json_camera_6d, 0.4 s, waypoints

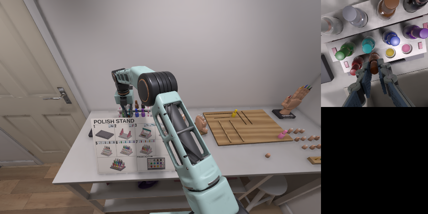R -202 59 823, 0 77 64, 100 -3 3, 15. Base. Head -2 40. Camera 713, 0 -76 -65
{"arm": {"position": [-0.202, 0.059, 0.823], "rotation": [-0.043, -0.641, 0.766, 0.999, -0.026, 0.035], "gripper": 0.015}, "base": [0.000, 0.000, 0.000], "head": [-0.034, 0.703]}

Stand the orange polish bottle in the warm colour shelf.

{"arm": {"position": [-0.202, 0.061, 0.824], "rotation": [-0.046, -0.644, 0.764, 0.999, -0.023, 0.041], "gripper": 0.010}, "base": [0.000, 0.000, 0.000], "head": [-0.035, 0.704]}
